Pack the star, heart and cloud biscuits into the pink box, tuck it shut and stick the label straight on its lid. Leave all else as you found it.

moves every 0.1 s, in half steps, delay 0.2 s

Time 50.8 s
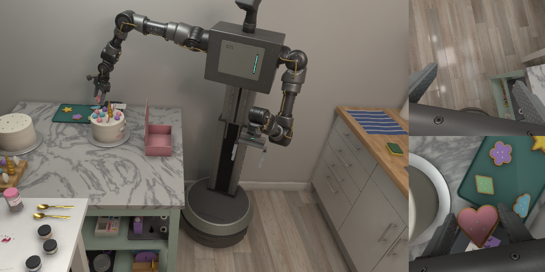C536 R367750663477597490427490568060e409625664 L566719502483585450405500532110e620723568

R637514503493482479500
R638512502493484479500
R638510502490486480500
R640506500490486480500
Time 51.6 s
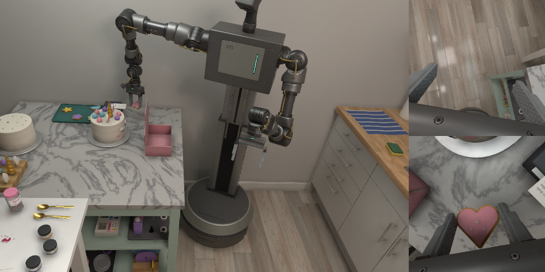C536 R424755664507597477415518549060e410628667 L566719502483585450405500532110e620723568

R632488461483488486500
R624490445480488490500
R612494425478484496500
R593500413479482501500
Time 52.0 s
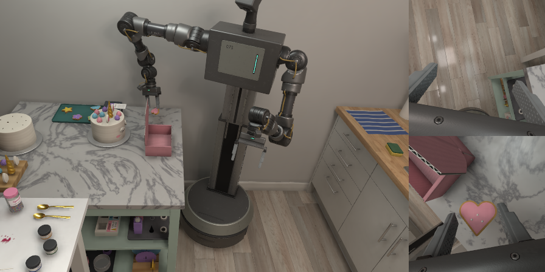C536 R452753657519593467413531539058e411635673 L566719502483585450405500532110e620723568

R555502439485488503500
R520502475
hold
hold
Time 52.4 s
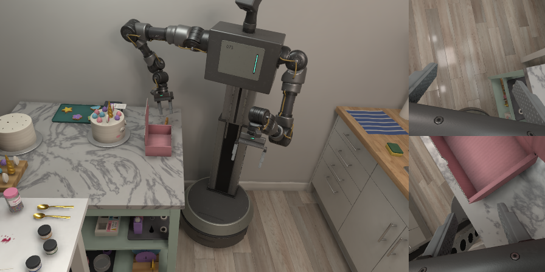C536 R468753644522588458410535526058e413643678 L566719502483585450405500532110e620723568

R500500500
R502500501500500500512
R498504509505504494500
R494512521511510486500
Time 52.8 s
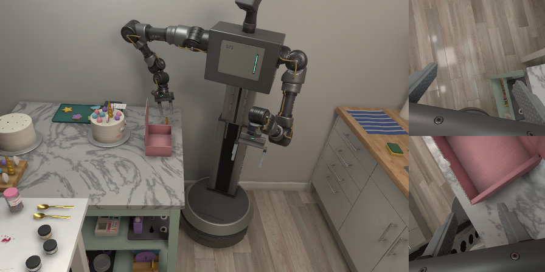C536 R468753643522588458410535526058e413643678 L566719502483585450405500532110e620723568

R485524539523520474500
R480534555534530463500
R478536561543536455500
R480534558546538455500
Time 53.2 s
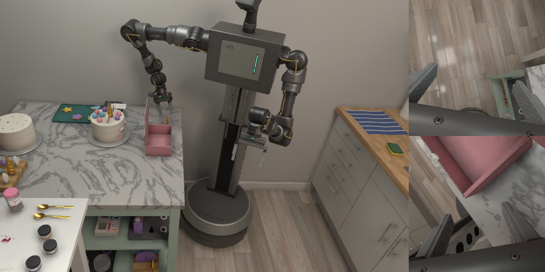C536 R465758651532589467421544543070e413641676 L566719502483585450405500532110e620723568

R481530551548538459500
R483528545548540461500
R486526535548540464500
R486524527550542465500
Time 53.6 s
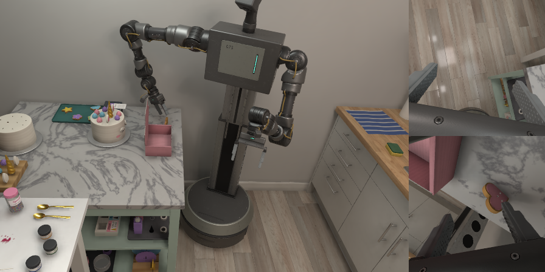C536 R461764661552584484452545575070e413643677 L566719502483585450405500532110e620723568

R488520516550542465500
R485518506549542467500
R485514496547544469500
R489508489546542470500
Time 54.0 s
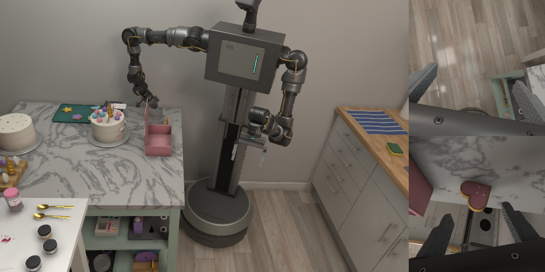C536 R458769665568573493487522597070e415653679 L566719502483585450405500532110e620723568

R493504487536534477500
R494502488524522486500
R497502498512510494500
hold
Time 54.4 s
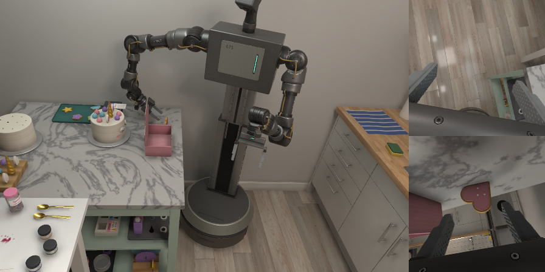C536 R456770663578562492513496599070e417662678 L566719502483585450405500532110e620723568

hold
hold
R512514501500498500497
R523530500
R530540501
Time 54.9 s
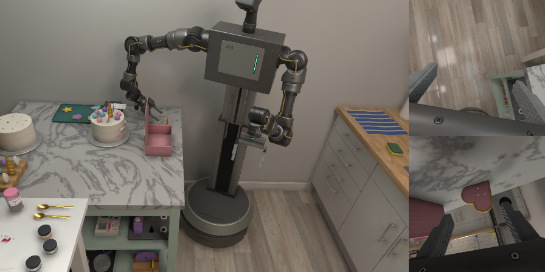C536 R456770663578562492515494599070e418664678 L566719502483585450405500532110e620723568

R527538501
R524532501
R518524499
R514520498
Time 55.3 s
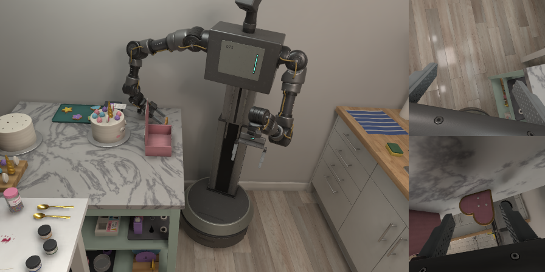C536 R462778663579561493514494599067e421672678 L566719502483585450405500532110e620723568

R511518499
R507512501
hold
hold
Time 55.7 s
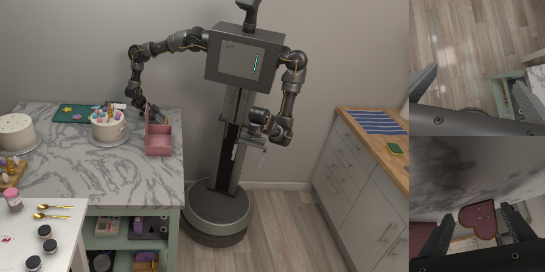C536 R465782663579561493514494599067e423675678 L566719502483585450405500532110e620723568

R501500498500500500497
hold
hold
R500498500500500500497
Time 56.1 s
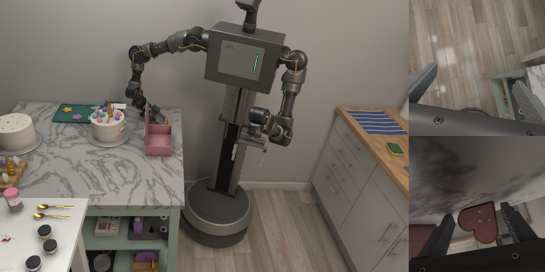C536 R465783663579561493514494599064e423675678 L566719502483585450405500532110e620723568

hold
R500500500500500500497
R500500500
R500500500500500500497
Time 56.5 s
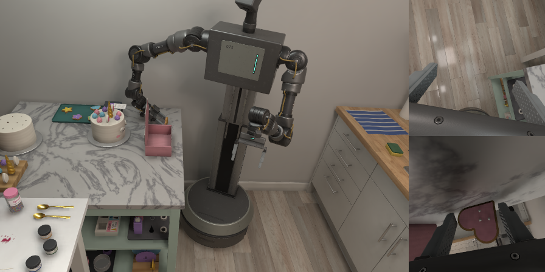C536 R465782663579561493514494599058e423675678 L566719502483585450405500532110e620723568

hold
R500500500500500500497
hold
hold
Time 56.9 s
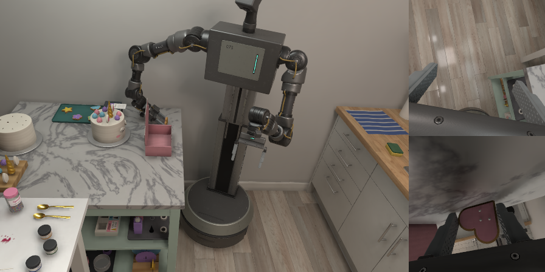C536 R465782663579561493514494599055e423675678 L566719502483585450405500532110e620723568

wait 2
R500492500
R500484500
R503470500500500500497
R504464501499498502500
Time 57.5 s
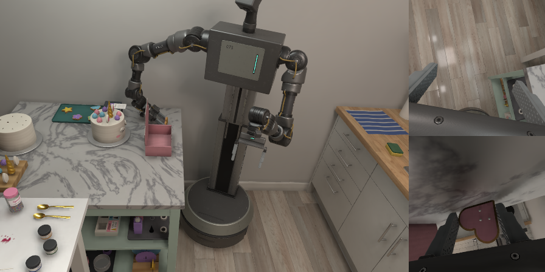C536 R464781663579561493514494599054e422674678 L566719502483585450405500532110e620723568

R504470501493496502500
R503484500483492505500
R504488498467484510500
R505484497453476514500
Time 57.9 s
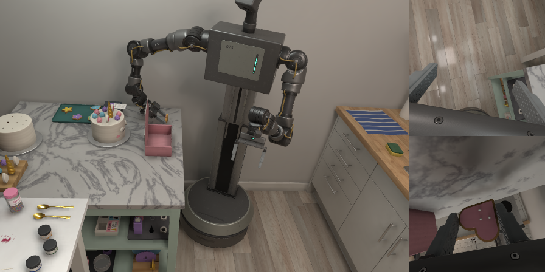C536 R465776663578562492512497599054e420667680 L566719502483585450405500532110e620723568

R509478495448472518500
R512474491447472519500
R514470485447472519500
R514468483447472522500
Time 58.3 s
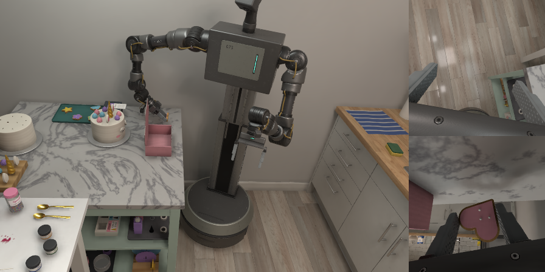C536 R467771662572567483491533594054e418659682 L566718502483585450405500532110e620723568

R514466475449474523500
R514464473451474527500
R514462465451474530500
R515462458453472531500
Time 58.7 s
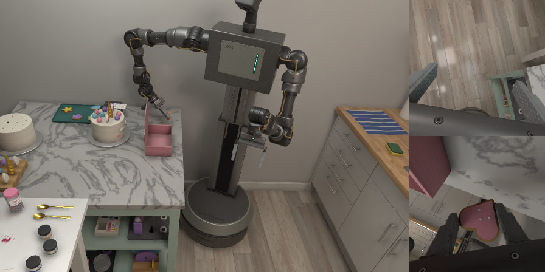C536 R469766658566570473469558575054e416651681 L566719502483585450405500532110e620723568

R514462450456472534500
R510464445458474538500
R507470439461476543500
R502478436467476545500
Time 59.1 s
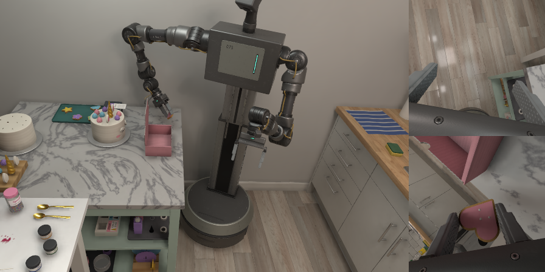C536 R472758649555574461441567545054e414645679 L566719502483585450405500532110e620723568

R497490432473478550500
R490504429479480552500
R479518436488484554500
R468526440495486555500
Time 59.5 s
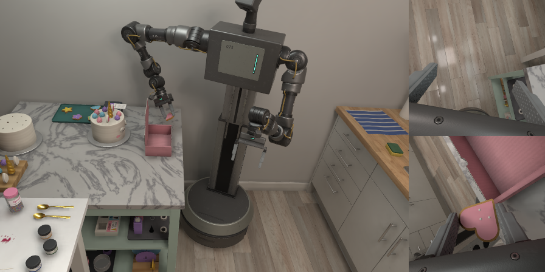C536 R472754635536580452416550520054e414647680 L566719502483585450405500532110e620723568

R461530449502490552500
R457528454507492549500
R466520466509496537500
R478510480507498523500
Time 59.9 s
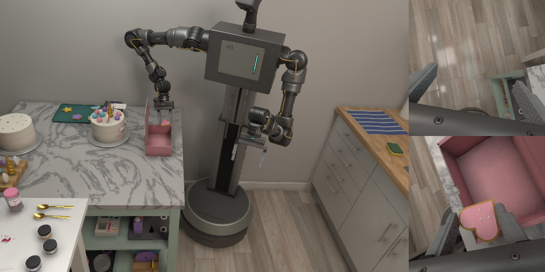C536 R465760623508588453402515510054e419659684 L566718502483585450405500532110e620723568

R489504491
hold
hold
hold
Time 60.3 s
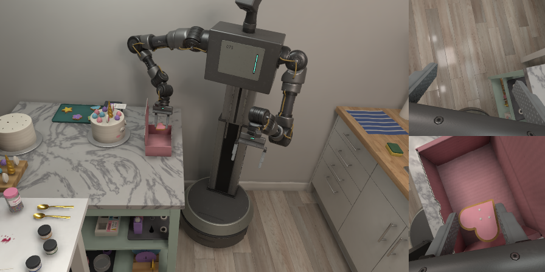C536 R461762620496590456400500509054e420663684 L566719502483585450405500532110e620723568

R500520500
R498544499
R498560499502500501500e522548502
R498566499e523550500
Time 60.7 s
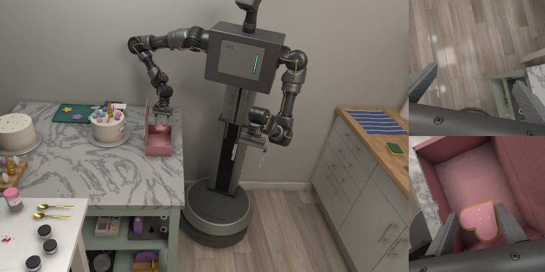C536 R461766619496590456400500509054e422666685 L566719502483585450405500532110e620723568

R498560499
R499552502
R500538503
R502528501
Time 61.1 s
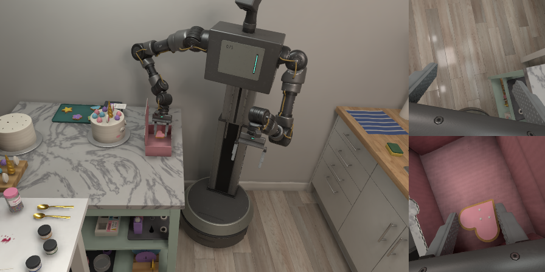C536 R460779619496590457400500509054e426676685 L566719502483585450405500532110e620722568

R502520501
R500516503
hold
hold
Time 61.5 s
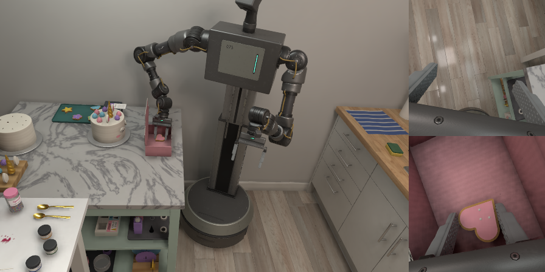C536 R461783620496590457400500509054e429679686 L566718502483585450405500532110e620722568

hold
R500500500500500500500
hold
hold
hold
R500500500500500500509
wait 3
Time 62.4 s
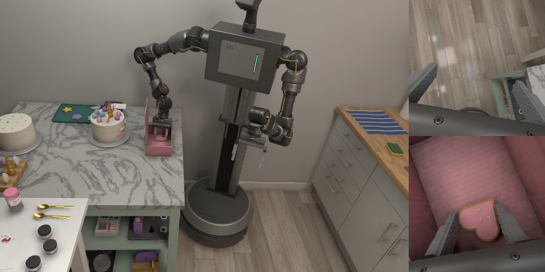C536 R461783620496590456400500509054e429679686 L566719502483585450405500532110e620722568

hold
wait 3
R501484498502500501500
R504468498
R504446501
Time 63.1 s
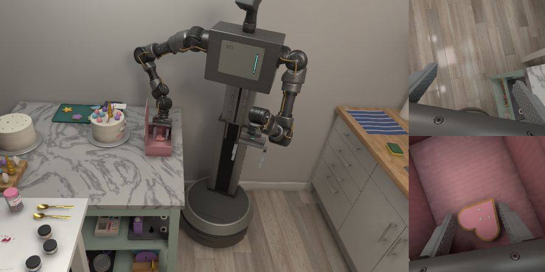C536 R461783620496590457400500509063e428678686 L566719502483585450405500532110e620722568

R504432501
R503434502
R503448502501500498500
R506462518505500497500
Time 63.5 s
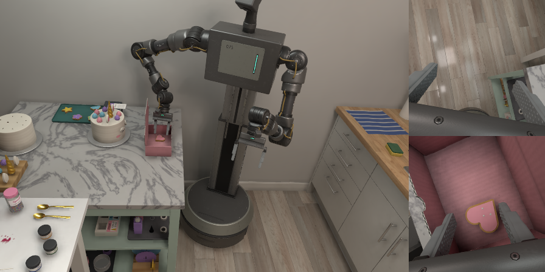C536 R461770620496590457400499509063e424670685 L566719502483585450405500532110e620722568

R508470539509498495503
R517468579518498486500
R524464615527496478506
R520484637534498476500
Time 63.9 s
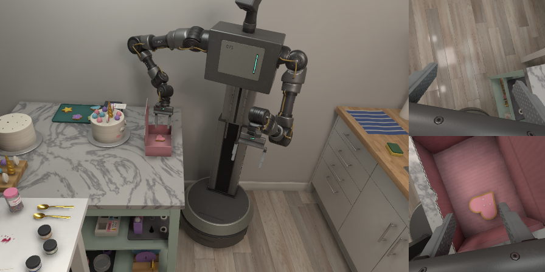C536 R463763628501593464400504509066e419659683 L566719502483585450405500532110e620723568

R505510643540500478500
R465524635544504486500
R423522620542506495504
R386516594539512505500
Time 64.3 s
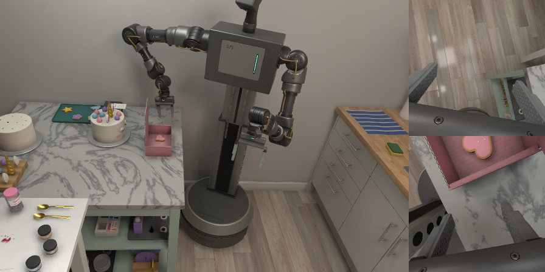C536 R464763656515598489402516511069e414645678 L566719502483585450405500532110e620723568

R366508568536516513500
R357498540529520518500
R353490522524522521504
R350482507520524526500
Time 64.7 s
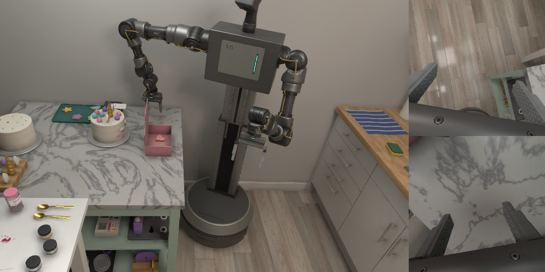C536 R439764671508599512403505525073e411636672 L566719502483585450405500532110e620722568

R353474496516526528500
R355466491511528529500
R357460487508528529504
R360452484505530529500
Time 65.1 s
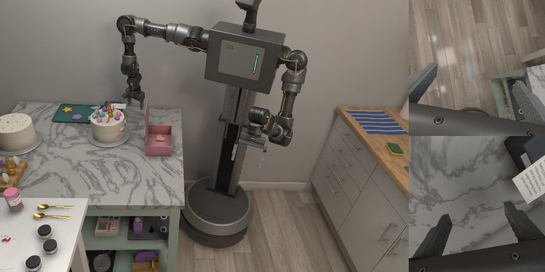C536 R408759672494597523411484542077e410630669 L566719502483585450405500532110e620722568

R361442483504532531500
R368436483499534530500
R371428483497536530500
R377422488494538531500
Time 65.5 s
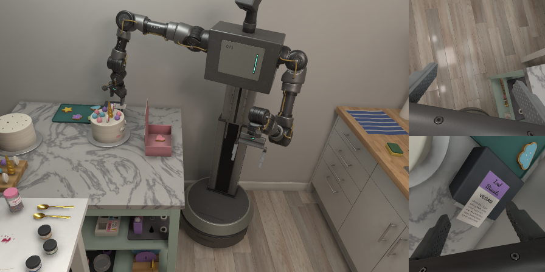C536 R379748668480594529428466560081e410625666 L566719502483585450405500532110e620722568

R381414490491538531500
R384408493487538533500e503464487
R387402498484540533500
R395400501480542532500
